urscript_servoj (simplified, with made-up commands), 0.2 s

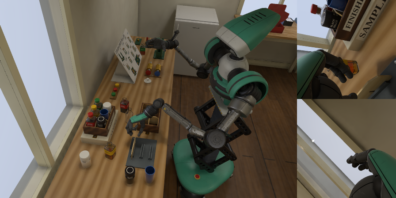R joints -1 25 31 128 -79 46 -147, 437 -261 385, 31 94 10, 89 -33 31, 96, tips 15 -12 123, 21 106 124, 4 106 125, -13 107 122, -28 104 102. L joints 47 34 -39 97 18 -80 8, 602 237 121, 13 45 -88, -96 30 1, 26, tips 15 -26 124, 24 -67 126, 6 -67 125, -10 -40 66, -21 -39 60. Torso joints 299. Base. Camera 662 1021 1061, -11 -75 -66, -99 11 5
right: servoj([-0.0247, 0.4310, 0.5384, 2.2389, -1.3733, 0.7952, -2.5695])
right: rq_move(0)
right: set_thumb([0.015, -0.012, 0.123])
right: set_index([0.021, 0.106, 0.124])
right: set_middle([0.004, 0.106, 0.125])
right: set_ring([-0.013, 0.107, 0.122])
right: set_little([-0.028, 0.104, 0.102])
left: servoj([0.8140, 0.5995, -0.6869, 1.6863, 0.3101, -1.4022, 0.1476])
left: rq_move(185)
left: set_thumb([0.015, -0.026, 0.124])
left: set_index([0.024, -0.067, 0.126])
left: set_middle([0.006, -0.067, 0.125])
left: set_ring([-0.010, -0.040, 0.066])
left: set_little([-0.021, -0.039, 0.060])
set_torso([0.299])
set_base([0.000, 0.000, 0.0000])

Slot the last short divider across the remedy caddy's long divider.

right: servoj([-0.0247, 0.4306, 0.5388, 2.2389, -1.3725, 0.7957, -2.5701])
left: servoj([0.8027, 0.5823, -0.6992, 1.6454, 0.2568, -1.3889, 0.1925])
